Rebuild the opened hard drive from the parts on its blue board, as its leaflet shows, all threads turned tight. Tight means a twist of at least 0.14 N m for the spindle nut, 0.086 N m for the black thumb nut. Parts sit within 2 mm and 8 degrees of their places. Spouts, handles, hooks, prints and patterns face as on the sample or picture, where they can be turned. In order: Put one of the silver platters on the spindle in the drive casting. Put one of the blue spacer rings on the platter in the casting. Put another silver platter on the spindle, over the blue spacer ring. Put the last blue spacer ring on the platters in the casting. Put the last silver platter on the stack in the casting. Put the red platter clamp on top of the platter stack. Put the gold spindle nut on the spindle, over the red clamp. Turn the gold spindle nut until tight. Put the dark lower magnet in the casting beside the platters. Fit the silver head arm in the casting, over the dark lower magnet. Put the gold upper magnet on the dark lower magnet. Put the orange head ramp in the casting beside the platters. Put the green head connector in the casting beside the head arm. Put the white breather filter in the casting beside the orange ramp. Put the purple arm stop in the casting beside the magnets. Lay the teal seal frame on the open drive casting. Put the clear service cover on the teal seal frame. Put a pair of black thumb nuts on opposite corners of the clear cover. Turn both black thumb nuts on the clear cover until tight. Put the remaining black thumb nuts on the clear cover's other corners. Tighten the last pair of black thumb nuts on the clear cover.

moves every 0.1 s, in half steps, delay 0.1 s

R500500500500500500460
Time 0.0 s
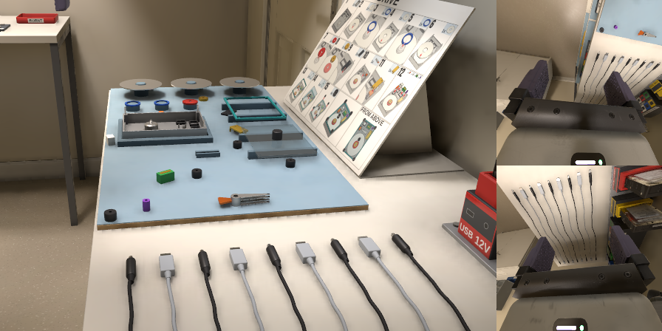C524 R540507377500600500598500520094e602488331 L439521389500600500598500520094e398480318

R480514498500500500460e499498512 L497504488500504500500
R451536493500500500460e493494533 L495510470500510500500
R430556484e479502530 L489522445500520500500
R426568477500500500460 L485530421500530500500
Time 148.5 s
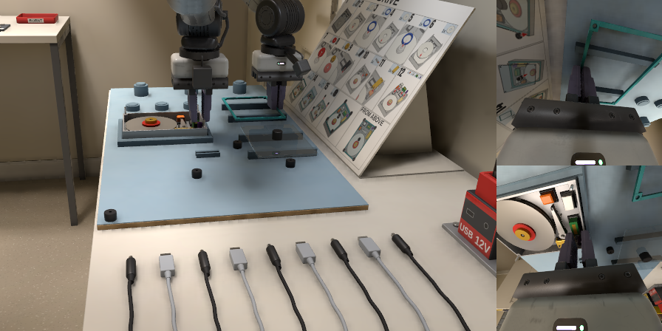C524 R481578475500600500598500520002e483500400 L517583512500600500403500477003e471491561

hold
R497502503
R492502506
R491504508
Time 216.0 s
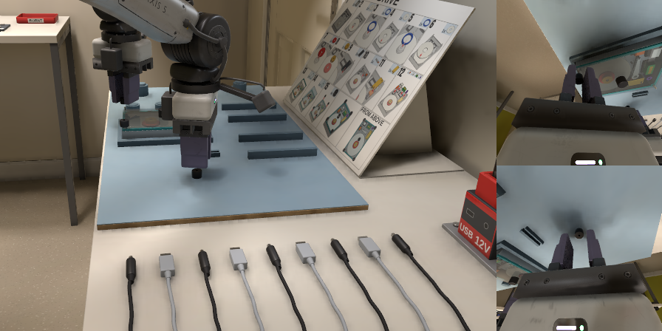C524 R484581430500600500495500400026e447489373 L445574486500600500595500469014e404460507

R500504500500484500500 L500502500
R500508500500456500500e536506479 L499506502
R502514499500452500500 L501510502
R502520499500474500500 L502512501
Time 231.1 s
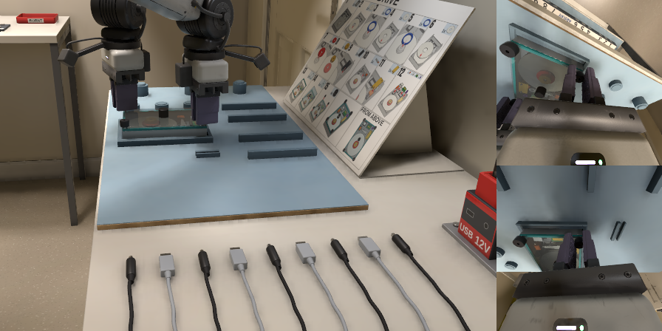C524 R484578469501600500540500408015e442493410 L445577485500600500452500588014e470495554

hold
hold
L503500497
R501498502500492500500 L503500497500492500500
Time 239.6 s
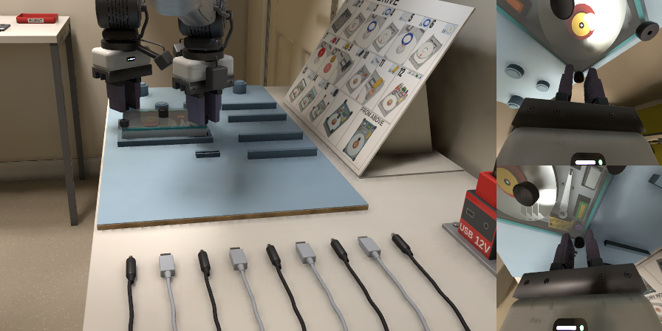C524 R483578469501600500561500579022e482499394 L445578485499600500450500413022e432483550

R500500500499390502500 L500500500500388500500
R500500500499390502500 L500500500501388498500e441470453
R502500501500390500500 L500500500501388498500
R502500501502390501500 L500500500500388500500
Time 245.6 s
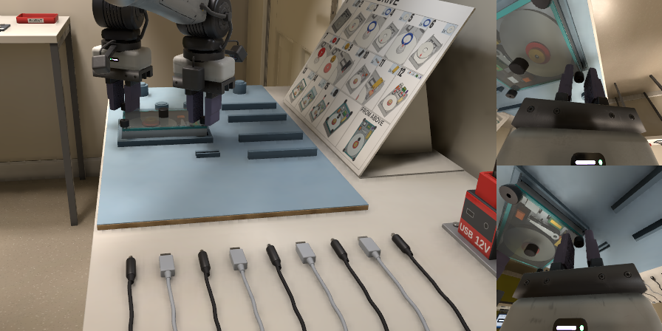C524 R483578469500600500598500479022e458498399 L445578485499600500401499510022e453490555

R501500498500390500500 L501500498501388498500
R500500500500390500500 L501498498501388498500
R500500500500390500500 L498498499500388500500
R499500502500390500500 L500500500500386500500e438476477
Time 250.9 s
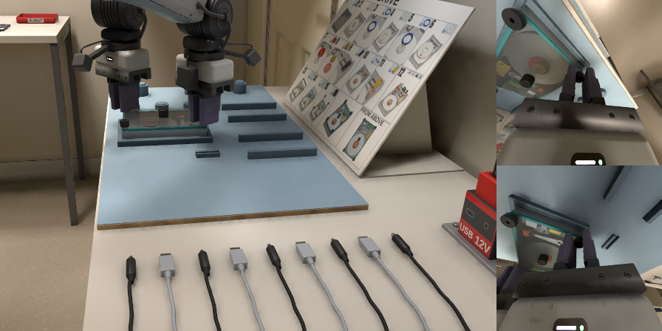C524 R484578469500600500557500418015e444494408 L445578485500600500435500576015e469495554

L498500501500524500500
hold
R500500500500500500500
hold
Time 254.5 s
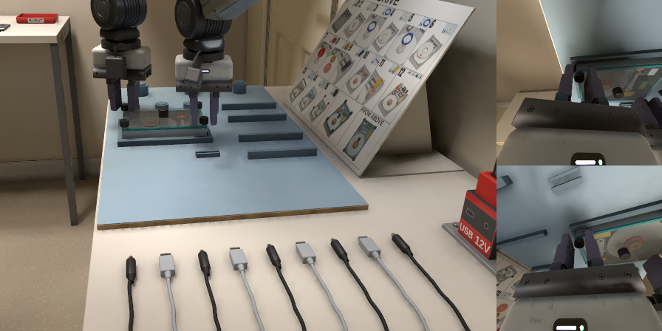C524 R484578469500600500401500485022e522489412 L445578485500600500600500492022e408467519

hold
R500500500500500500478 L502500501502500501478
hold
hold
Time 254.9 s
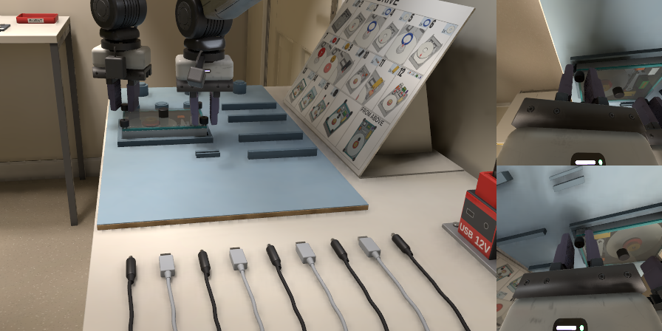C524 R483578469500600500401500485022e522489412 L445578485499600500600501492022e408467519

hold
L500500500
hold
R500500500500508500500 L500500500498508499500
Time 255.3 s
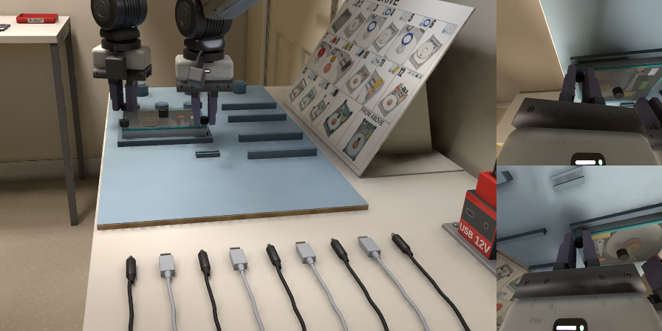C524 R483578469500600500401500485015e522489412 L445578485499600500600501492015e408467519

R500500500500546500500 L500500500498546499500e512516541
R500500500500586500500 L500500500500586500500
R498500499500604500500 L500500500500606500500e538534581
R498500499500608500500 L500500500500610500500
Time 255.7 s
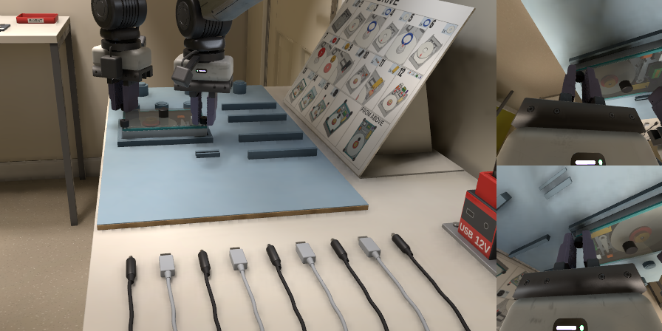C524 R484578469500600500404500527015e515493405 L445578485499600500587501451015e413472530

R500500500500610500500 L499500502498612499500
R500500500500610500500 L500500500498612499500e557534566
R500500500502610501500 L500500500500612500500
R500500500502608501500 L500500500500610500500
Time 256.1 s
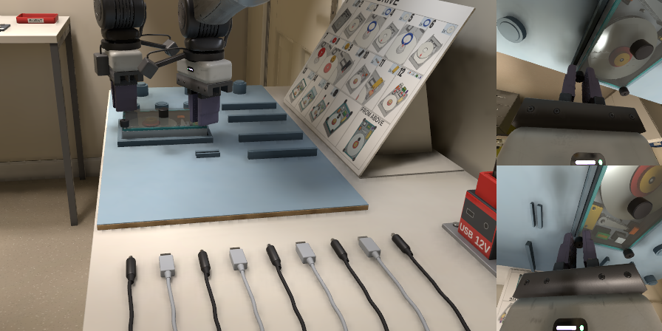C524 R484578469500600500453500588015e500497397 L445578485500600500523500403015e424479544

R500500500500608500500 L500500500500610500500e564532545
R500500500500608500500 L500500500500612500500
R500500500500608500500 L500500500500612500500
R500500500502608501500 L500500500500610500500
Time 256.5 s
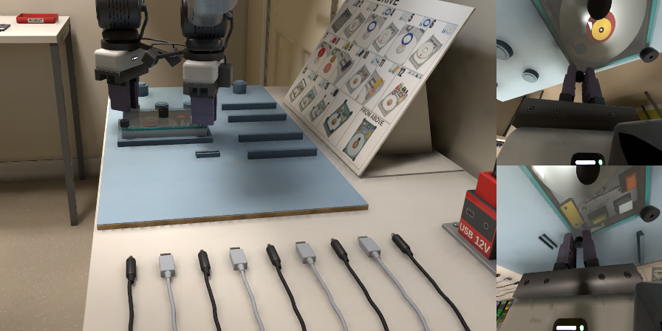C524 R484578469501600500531500595015e485499394 L445578485500600500444500417015e438485552

R500500500502610501500 L500500500500610500500e569524519
R500500500500610500500 L500500500500610500500
R500500500500608500500 L500500500500610500500
R500500500500608500500 L498500499499612502500
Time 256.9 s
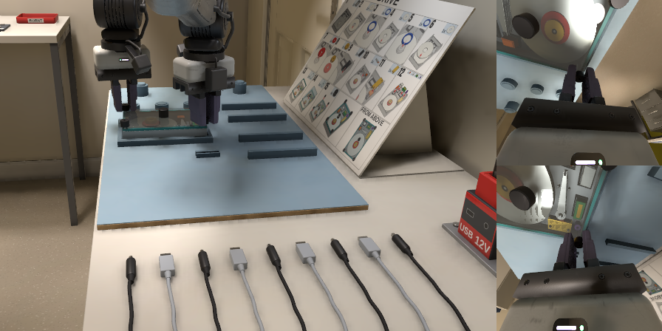C524 R484578469500600500590500543015e469499395 L445578485500600500401500484015e452490555

R500500500500608500500 L498500499499612502500
R500500500500608500500 L498500499500612500500e570518496
R500500500500610500500 L498500499500612500500
R500500500502610501500 L498500499500606500500
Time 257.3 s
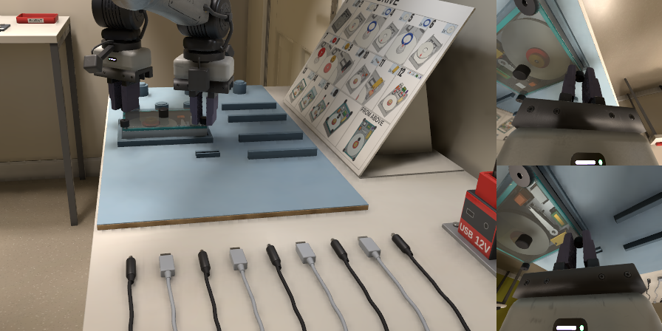C524 R483578469500600500594500465015e454497401 L445578485500600500421500561015e466494554

R500500500502610501500 L499500502500568500500
R500500500500602500500 L499500502
R502500501500566500500
R500500500500526500500
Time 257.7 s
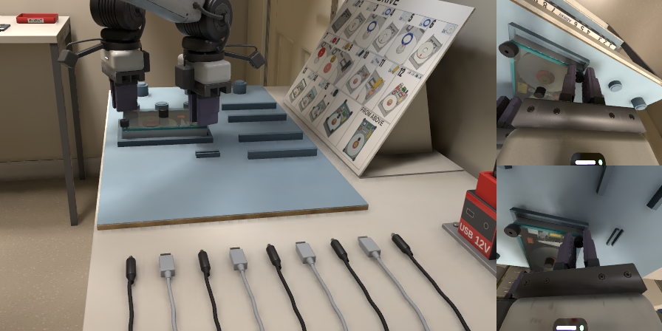C524 R483578469500600500545500411015e443494409 L445578485500600500451500587014e471495553

hold
hold
R500500500500500500511 L499500502499500502511
hold
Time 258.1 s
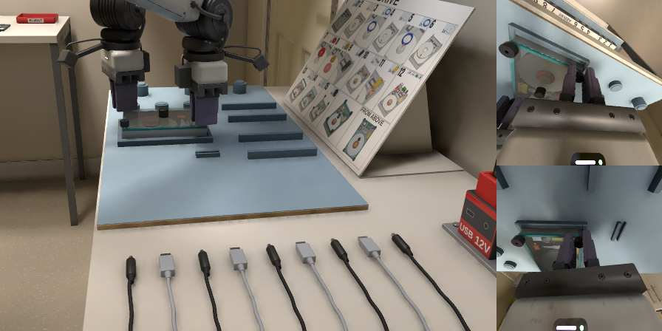C524 R483578469500600501540500408015e442494409 L445578485500600500451500587014e471495553

L499500502500500500500
hold
hold
hold
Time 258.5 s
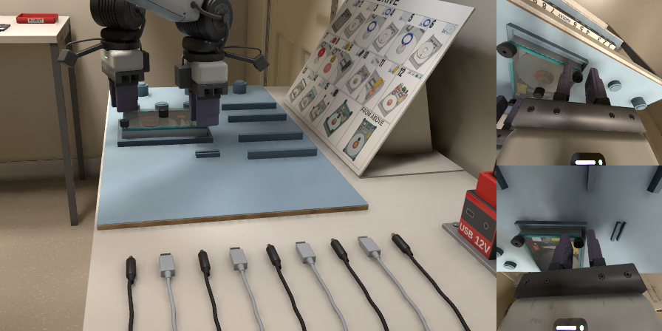C524 R483578469500600500540500408026e442494409 L445578485500600500452500588025e471495553

R499496502 L501498498
R500482500 L501484498
R502464499e493498488 L498464499
R512436495 L488436505
R524416491 L476416511e492486533
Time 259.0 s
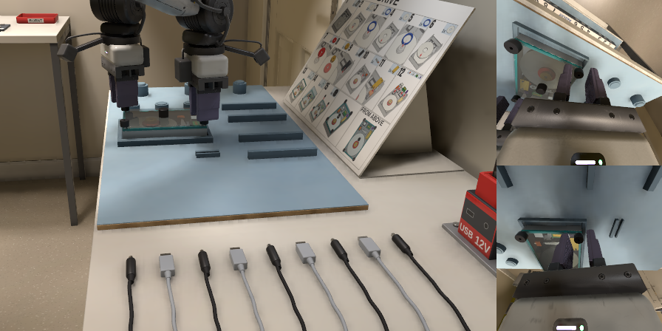C524 R484572469500600500540500408026e440493407 L444572485500600500451500587025e471494557

R536418486 L462418516
R543436482 L455436518
R536466484 L462466516
R524490491 L476490509
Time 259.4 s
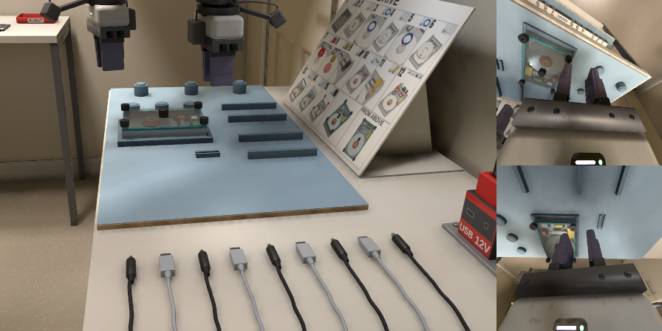C524 R492557466500600501540501408026e441493404 L436557489500600500452500587025e466491562

R512500495 L491500503
hold
hold
hold
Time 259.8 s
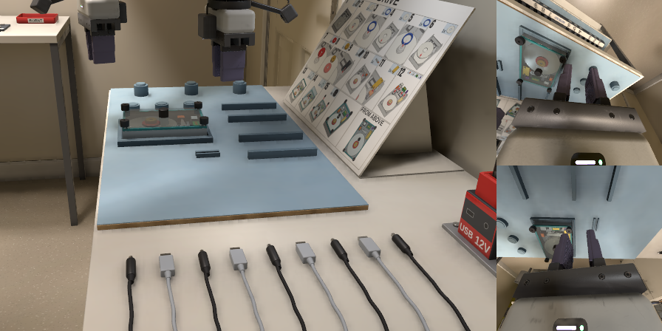C524 R494556465500600501540500408026e441493404 L434556489500600500451500587025e466490562

hold
hold
hold
hold
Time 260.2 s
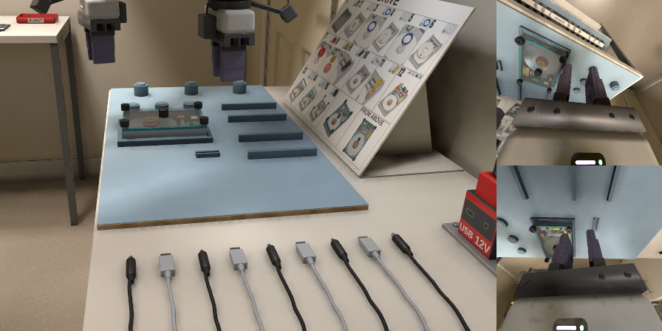C524 R494556465500600500540500408026e441493404 L434557489500600500451500587025e466490562

hold
hold
hold
hold
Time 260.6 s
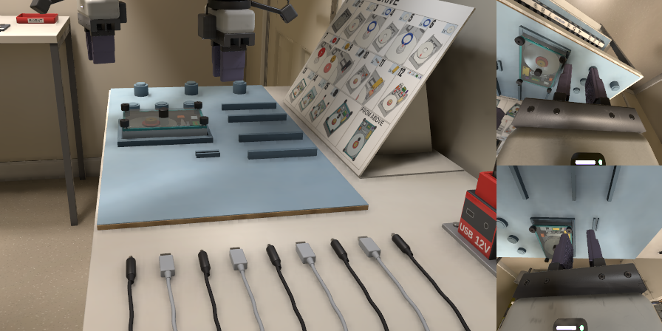C524 R494556465500600500540500408026e441493404 L434557489500600500451500587025e466490562

done
